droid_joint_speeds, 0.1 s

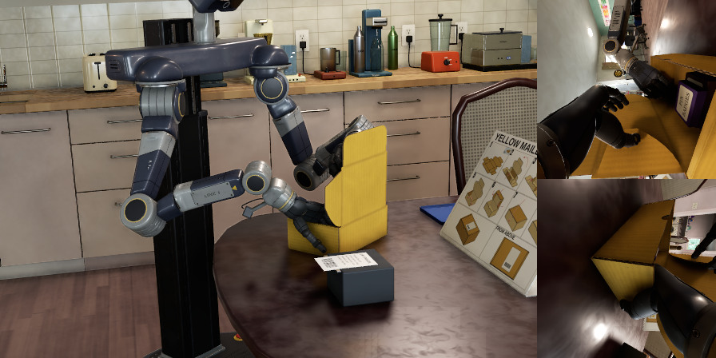R joints 56 34 -80 102 46 -58 -76, 515 -99 771, 67 -9 -74, -1 99 -13, 5, tips 12 37 123, 21 57 124, 4 57 124, -12 57 121, -28 57 109. L joints 45 26 -51 105 79 -65 -107, 504 41 910, 76 -43 -49, 34 90 -26, 62, tips 16 -9 125, 21 -86 125, 4 -86 125, -13 -87 122, -28 -89 109. Torso joints 485. Base. Camera 1571 -1430 1368, -66 71 -24, 74 67 -4

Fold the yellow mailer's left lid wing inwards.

[0.00, 0.00, 0.00, 0.00, 0.00, 0.00, 0.00, 1.00, 0.000, 0.000, 0.000, 0.000, 0.000, 0.000, 0.000, 0.000, 0.000, 0.000, 0.000, 0.000, 0.000, 0.000, 0.000, -0.31, 0.23, -0.04, -0.09, -0.49, 0.26, 0.52, 0.38, 0.000, 0.000, 0.000, 0.000, 0.000, 0.000, 0.000, 0.000, 0.000, 0.000, 0.000, 0.000, 0.000, 0.000, 0.000, 0.000, 0.000, 0.000, 0.00]
